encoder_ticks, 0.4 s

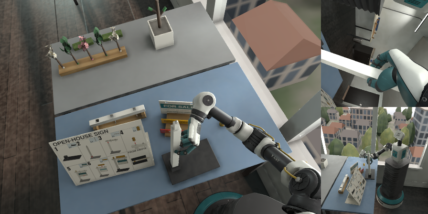R joints 30 33 89 -73 96 43, 467 -164 1025, 58 70 -41, -74 66 8, 25, tips 16 27 124, 24 66 126, 6 66 125, -10 43 56, -22 42 51. Torso joints 302. Base. Camera 327 61 1891, 29 -37 -88, -87 -47 -9
2385,2422,3066,1223,3144,2541,25,16,27,124,24,66,126,6,66,125,-10,43,56,-22,42,51,302,0,0,2048

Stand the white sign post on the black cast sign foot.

2404,2380,3110,1130,3169,2594,10,16,47,118,23,56,123,6,56,121,-10,43,55,-21,41,52,302,0,0,2048
